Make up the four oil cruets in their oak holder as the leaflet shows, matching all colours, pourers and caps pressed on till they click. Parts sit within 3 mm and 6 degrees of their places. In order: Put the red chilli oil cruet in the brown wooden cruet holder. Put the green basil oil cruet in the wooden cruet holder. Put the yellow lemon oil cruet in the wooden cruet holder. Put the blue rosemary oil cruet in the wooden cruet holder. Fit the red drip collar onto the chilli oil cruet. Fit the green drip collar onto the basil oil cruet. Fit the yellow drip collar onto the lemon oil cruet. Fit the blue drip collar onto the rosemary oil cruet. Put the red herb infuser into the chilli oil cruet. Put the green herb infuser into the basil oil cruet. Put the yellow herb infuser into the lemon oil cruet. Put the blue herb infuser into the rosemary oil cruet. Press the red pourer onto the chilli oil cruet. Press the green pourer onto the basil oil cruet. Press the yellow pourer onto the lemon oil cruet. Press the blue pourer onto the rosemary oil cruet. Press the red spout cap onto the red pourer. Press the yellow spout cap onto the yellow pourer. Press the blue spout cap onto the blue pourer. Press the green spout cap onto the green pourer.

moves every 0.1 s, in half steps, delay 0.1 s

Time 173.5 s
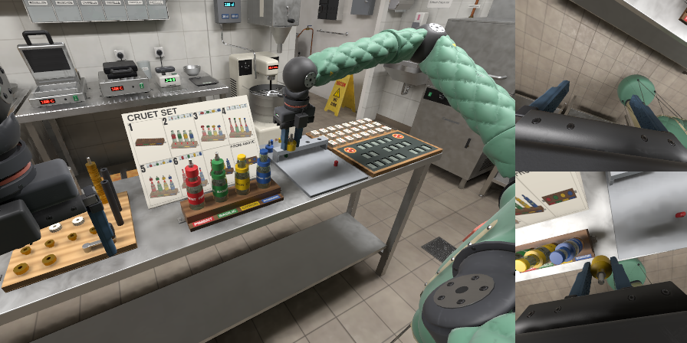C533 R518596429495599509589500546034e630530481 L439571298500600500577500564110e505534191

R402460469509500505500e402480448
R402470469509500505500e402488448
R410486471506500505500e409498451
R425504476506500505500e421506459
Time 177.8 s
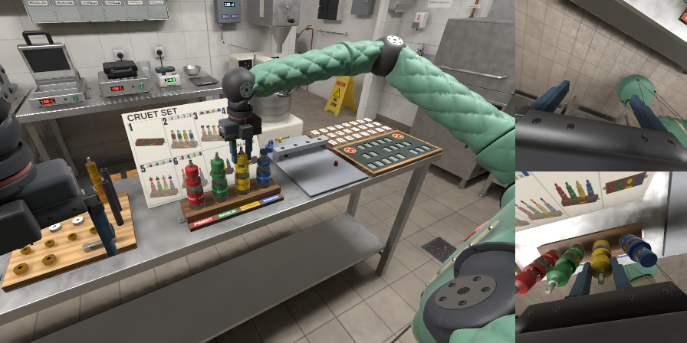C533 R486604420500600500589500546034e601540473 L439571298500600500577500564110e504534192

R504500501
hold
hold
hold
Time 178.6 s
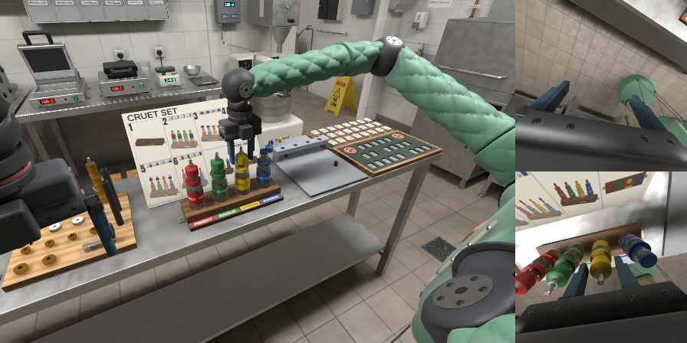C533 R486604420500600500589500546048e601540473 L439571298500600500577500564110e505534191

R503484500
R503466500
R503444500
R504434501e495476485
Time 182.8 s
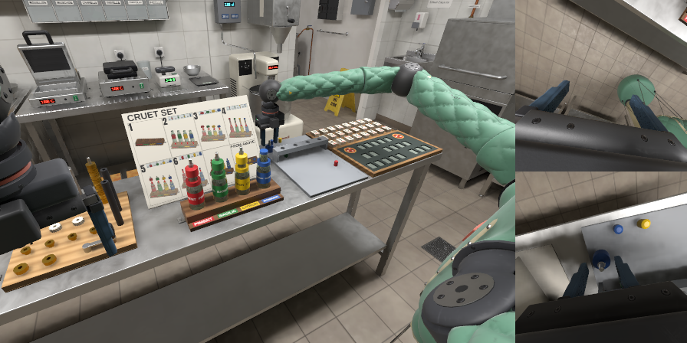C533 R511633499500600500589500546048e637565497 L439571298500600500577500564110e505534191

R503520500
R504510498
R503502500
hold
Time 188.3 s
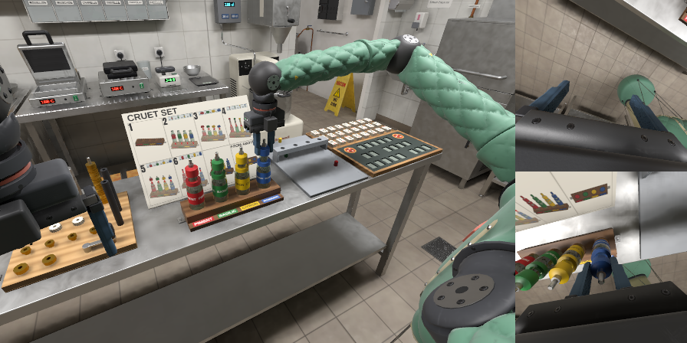C533 R503602428500600500589501546033e618540482 L439571298500600500577500564110e505534191

R503498500
R503498500
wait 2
R504506498
R504516498
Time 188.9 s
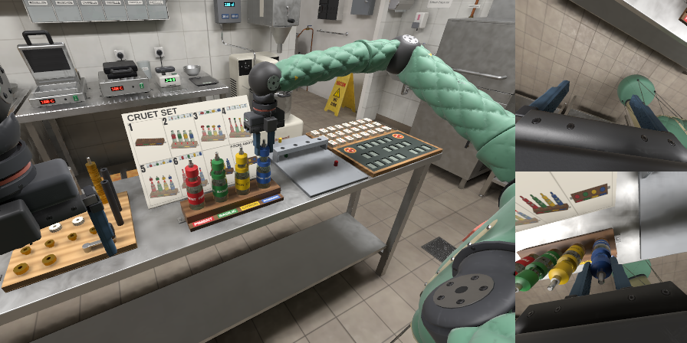C533 R503602428499600500589501546033e618540482 L439571298500600500577500564110e505534191

R504520498
R503520500
R503522500
hold
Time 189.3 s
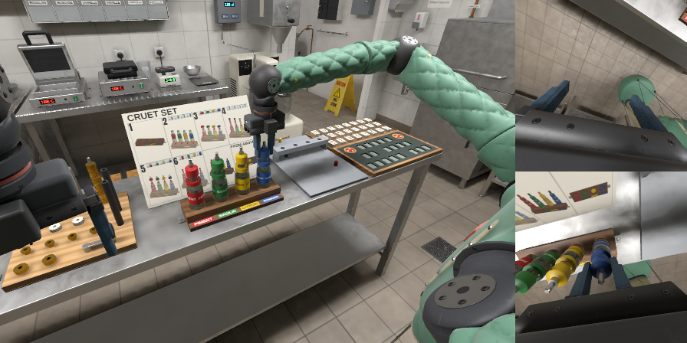C533 R503603428499600500589501546033e617541482 L439571298500600500577500564110e504534191

R503512500
R503502500499500499515
R504500498
R504500498500500500500
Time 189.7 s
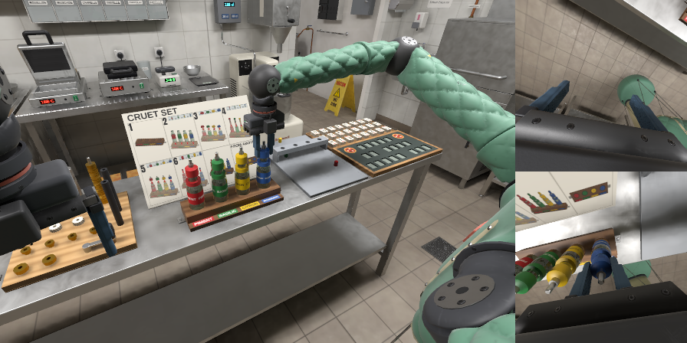C533 R503603428500600500589500546037e617541482 L438571298500600500577500564110e504534192

hold
hold
hold
hold
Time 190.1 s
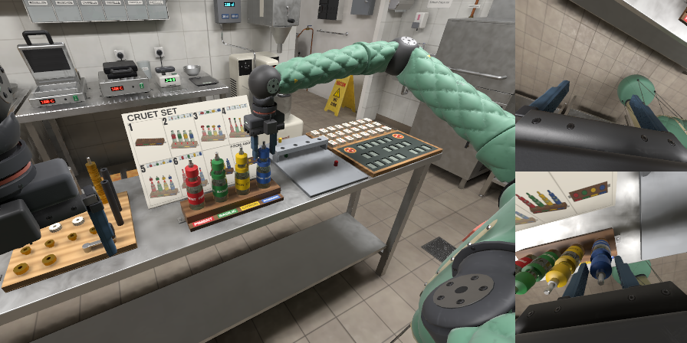C533 R503604428500600500589500546048e617541482 L439571298500600500577500564110e505534191

hold
R503484500
R503468500
R503448500
R506436500e496474486
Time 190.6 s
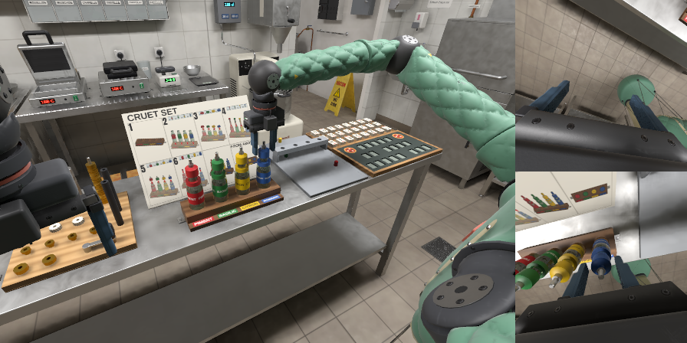C533 R503598428500600500589500546048e618539482 L439571298500600500577500564110e505534191

R512438505e502474489
R523450510500500500481
R548474527
R573488541
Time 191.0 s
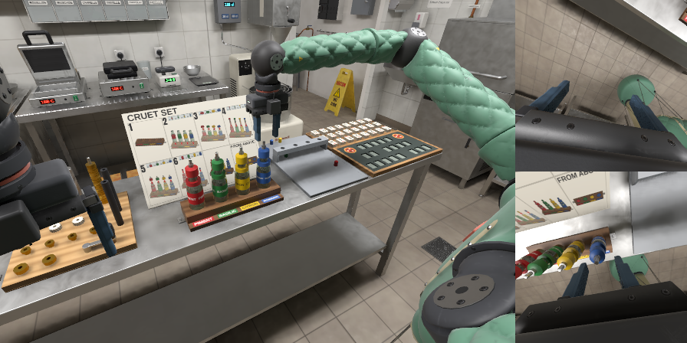C533 R507588430500600500589500546036e624535482 L439571298500600500577500564110e505534191

R589504550e580512534
R594514551e583514531
R594522551e584524532
R592528550e585530530
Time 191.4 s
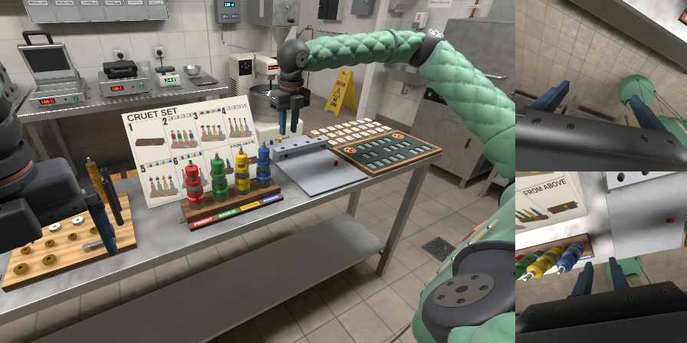C533 R526591441500600500589501546029e644538489 L439571298500600500577500564110e505534191

R591532551e587534529
R592536553e588536525
R592540553e588538522
R591542551e589540518
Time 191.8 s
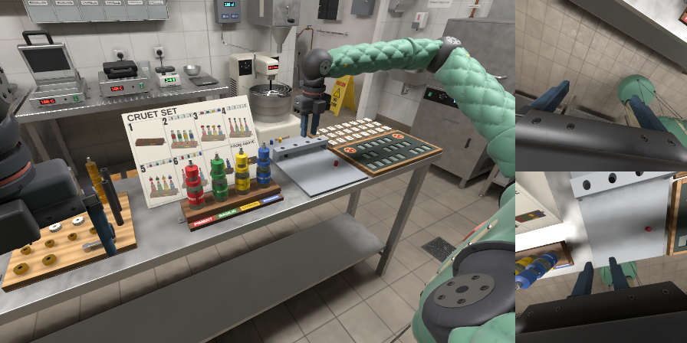C533 R545600452500600500589500546029e665545495 L439571298500600500577500564110e504535191

R586544547e584540513
R586552547e584546511
R583556545e581548508
R578560542e575548506
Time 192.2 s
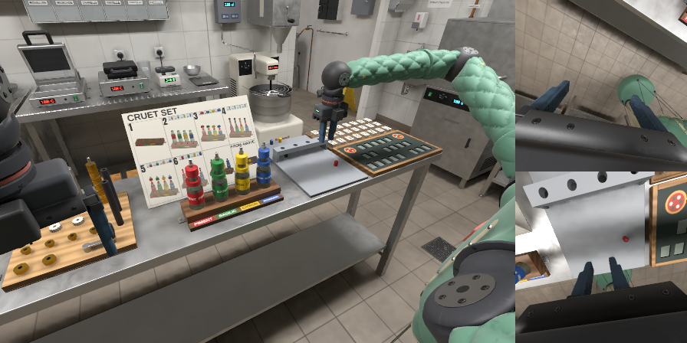C533 R563611462500600500589500546029e685554497 L439571298500600500577500564110e504535191

R564562536e561544504
R554564529e547540502
R535558518
R519548509
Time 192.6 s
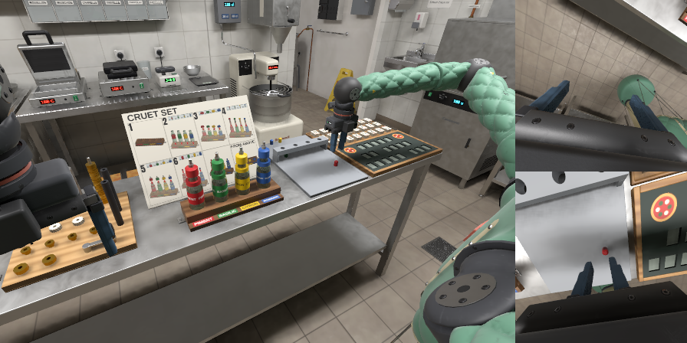C533 R574624468500600499589500546029e697562497 L439571298500600500577500564110e504535191

R507532504
R504520501
R503508500501500501500
hold
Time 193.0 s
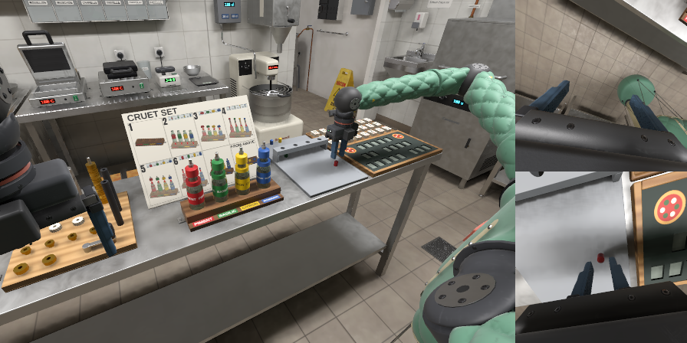C533 R574629469500600500589500546029e697565498 L439571298500600500577500564110e504535191

hold
hold
R501512499
R501526499
R503536500
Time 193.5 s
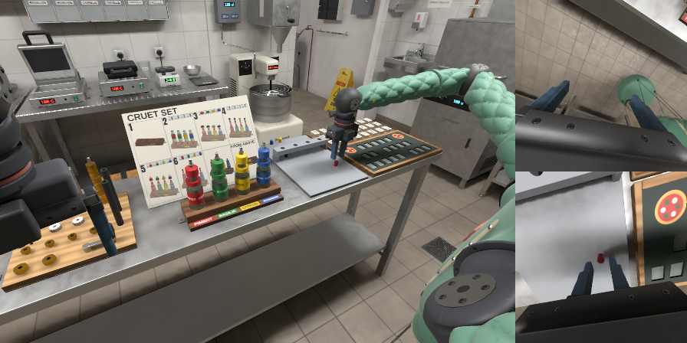C533 R574631469500600500589500546029e697566498 L439571298500600500577500564110e504535191

R503532500e493510505
R503522500
R503510500
hold
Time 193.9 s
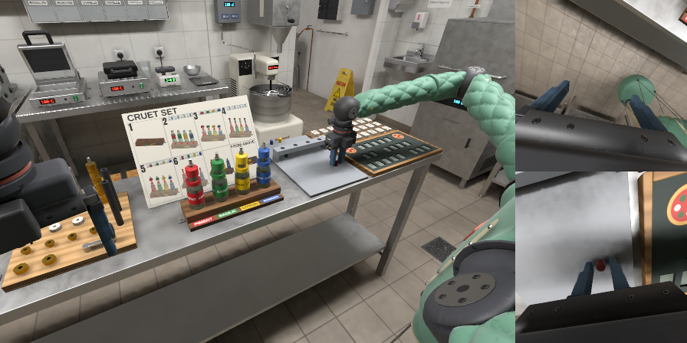C533 R574637469500600500589500546029e697568498 L439571298500600500577500564110e504535191

R503500500
R503498500500500500471
hold
hold
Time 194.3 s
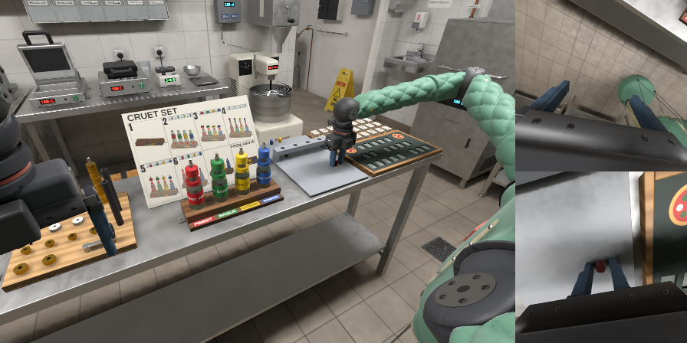C533 R574638469500600500589500546015e697568498 L439571298500600500577500564110e504535191

R501498499
hold
hold
hold
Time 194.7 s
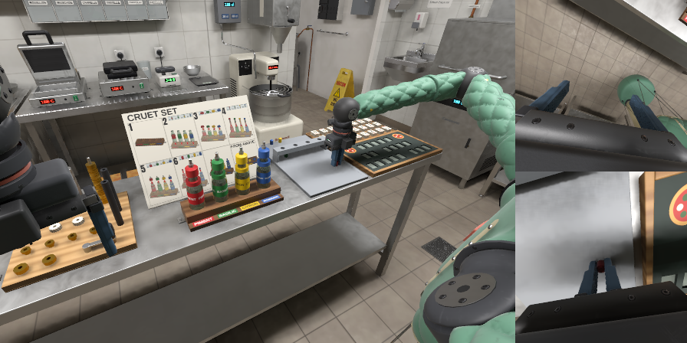C533 R574638469500600500589500546014e696568498 L439571298500600500577500564110e504535191

R503484500
R501466499
R488438492
R472418483e466460499
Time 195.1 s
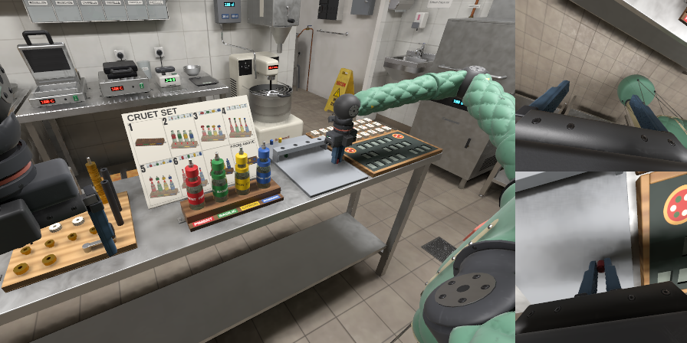C533 R573631468500600500589500546014e696566498 L439571298500600500577500564110e504535191

R453410472e442448499
R437414463e421448499
R425424458e408452498
R421430456e401456494
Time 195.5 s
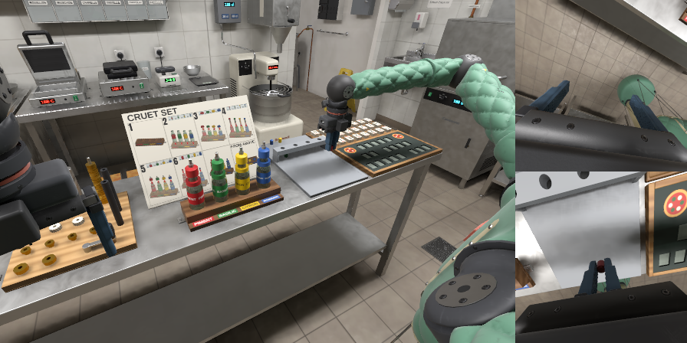C533 R561614461500600500589500546014e682554497 L439571298500600500577500564110e504535191

R418438454e398458492
R418444451e397462489
R415446451e394464484
R413450450e393466479
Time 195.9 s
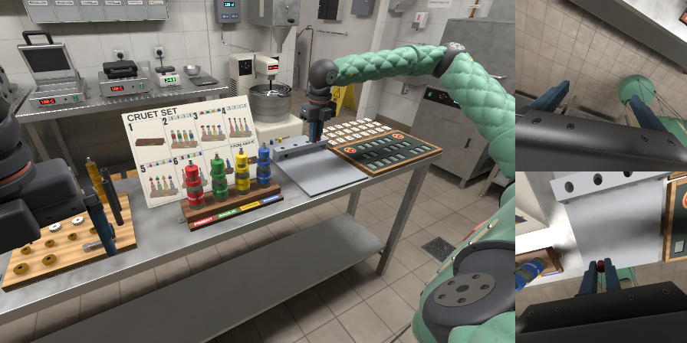C533 R542602451500600500589500546014e661545495 L439571298500600500577500564110e504534191

R413454450e394470475
R410454447e392472471
R409458449e393476467
R408458447e392478462
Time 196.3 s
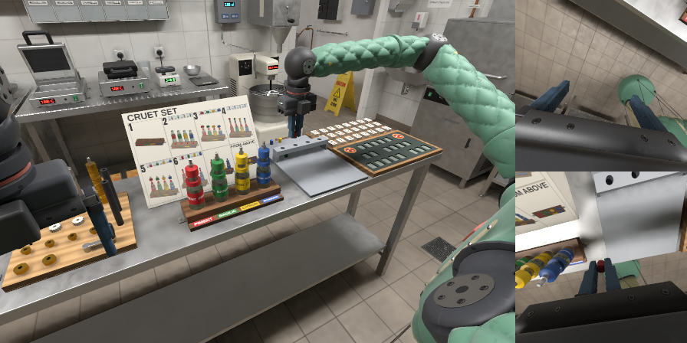C533 R523593440500600500589500546014e640538488 L439571298500600500577500564110e505534191

R409462449e394482459
R408464447e393484455
R406468446e391486448
R406470446e393490445
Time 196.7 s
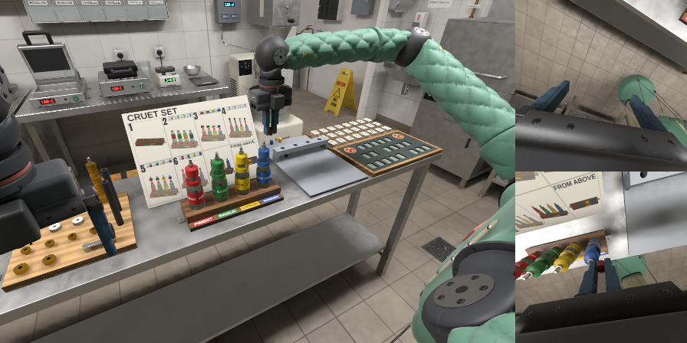C533 R502586429500600500589500546014e619533479 L439571298500600500577500564110e505534191

R406472446e395494441
R405474445e394496435
R405478445e395502431
R406480446e398506428
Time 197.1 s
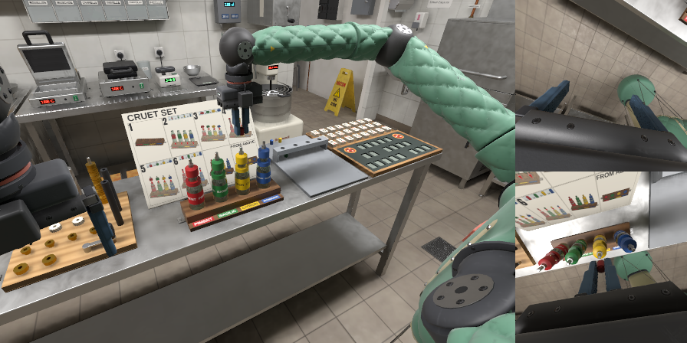C533 R482581418500600500589500546014e599531466 L439571298500600500577500564110e505534191

R403486446e396512424
R408494447e401516422
R413506450e408522423
R425516458
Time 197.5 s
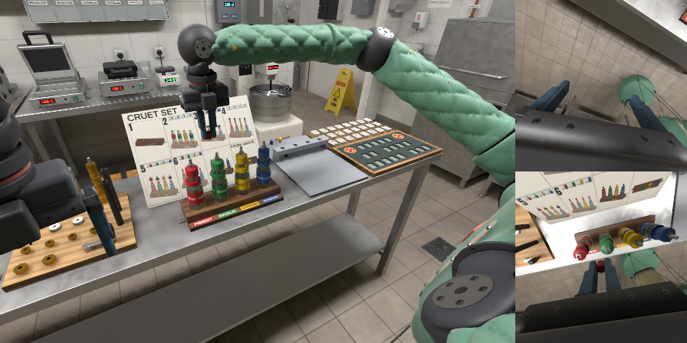C533 R461580407501600500589500546014e580533451 L438571298500600500577500564110e505534191

R447528469
R469536483
R490532494
R500520500
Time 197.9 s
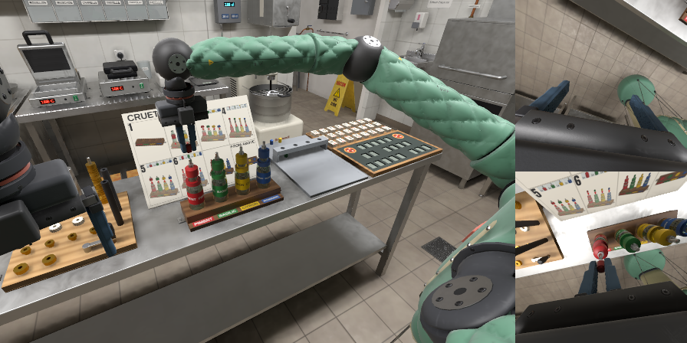C533 R453587402500600500589500546014e573538446 L439571298500600500577500564110e505534191

R504508501
hold
hold
hold
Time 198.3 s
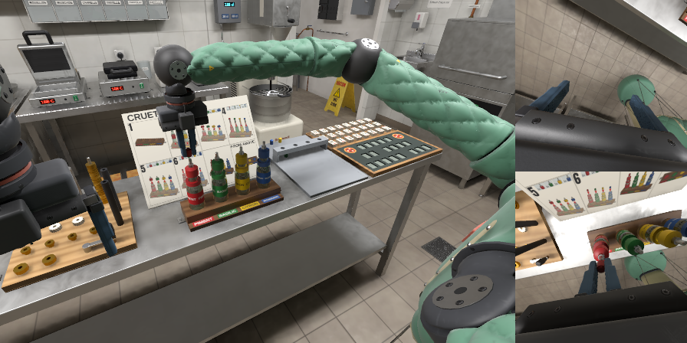C533 R453589402500600500589500546014e573538446 L439571298500600500577500564110e505534191

hold
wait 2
R506494500
hold
hold
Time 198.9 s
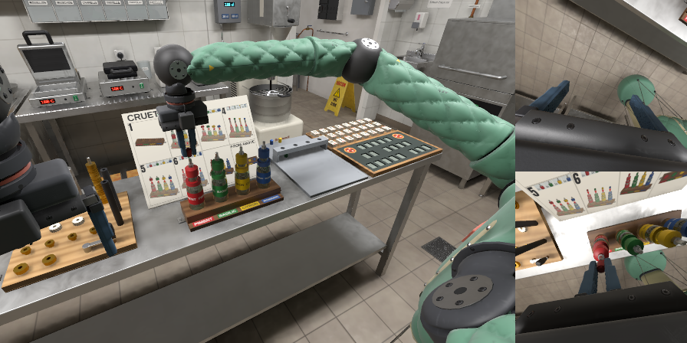C533 R453588402500600500589500546014e573538446 L439571298500600500577500564110e505534191

hold
R503504500
R501512501
R501514501
R503510500
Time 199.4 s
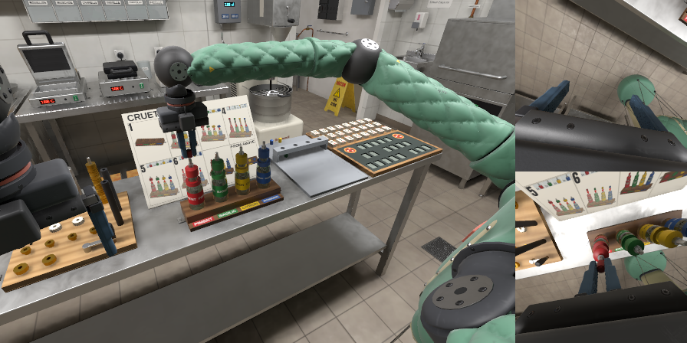C533 R453590402500600500589500546014e572539447 L439571298500600500577500564110e505534191

R504506498
hold
hold
R503496500
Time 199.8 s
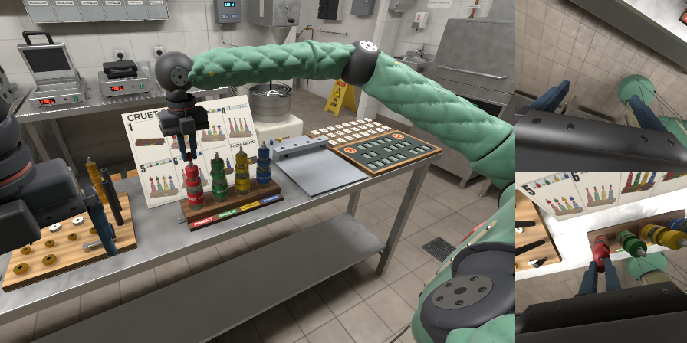C533 R453592402500600500589500546014e572540447 L439571298500600500577500564110e505534191

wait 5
R501506499
R503516500
R504520498
R503516500
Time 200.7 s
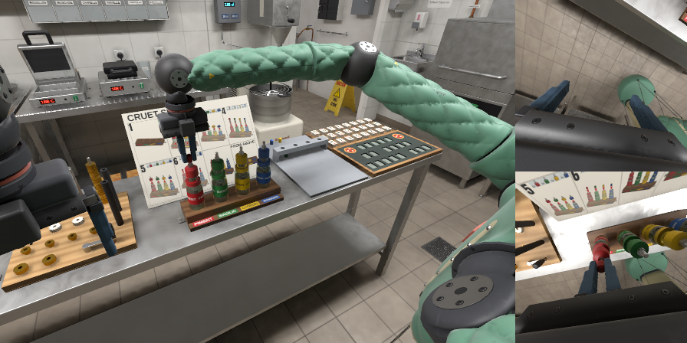C533 R453594402500600500589500546014e572541447 L439571298500600500577500564110e505534191

R503510500
hold
R501504499
R501500499500500500514
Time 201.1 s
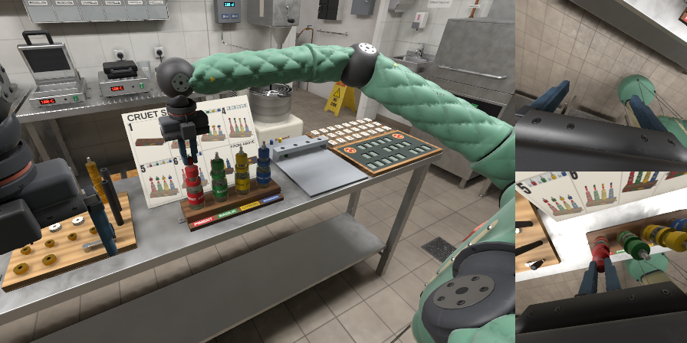C533 R453595402500600500589500546014e572541447 L439571298500600500577500564110e505534191

hold
hold
hold
R506492500
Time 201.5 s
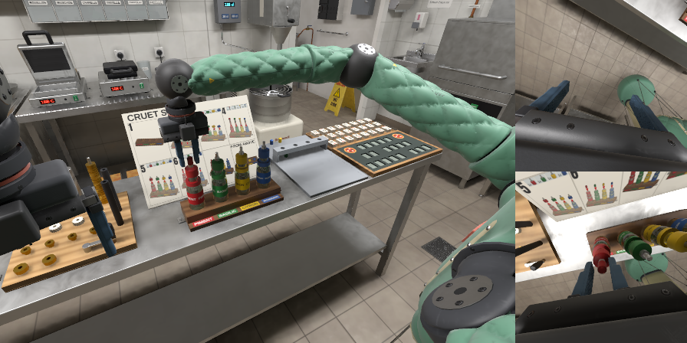C533 R452596402500600500589500546028e572542447 L438571298500600500577500564110e505534191

hold
hold
hold
R503484500
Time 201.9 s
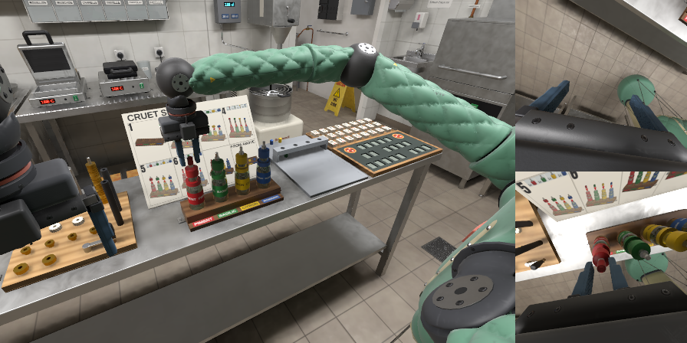C533 R453595402500600500589500546028e572541447 L439571298500600500577500564110e505534191

R506466502
R516444512
R534436525e517476505
R555442546e538474526
